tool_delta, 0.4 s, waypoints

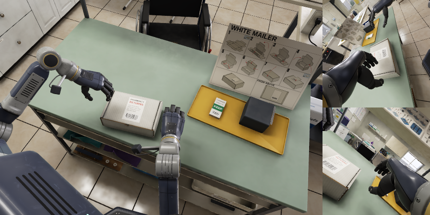R 56 750 421, 7 83 56, 10 -56 82, 52, tips 15 13 124, 21 81 125, 4 80 125, -13 81 122, -28 82 109. L -216 744 514, 5 100 -1, -100 5 -4, 52, tips 15 -13 124, 21 -80 125, 4 -80 125, -13 -80 121, -27 -82 109. Base. Camera 1753, 3 84 54, 100 -4 0

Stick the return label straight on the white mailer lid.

R489496488500500500501t500500500i500500500m500500500r500500500l500501500 L521559482500501500501t500500500i500500500m500500500r500499500l500499500 B500500500
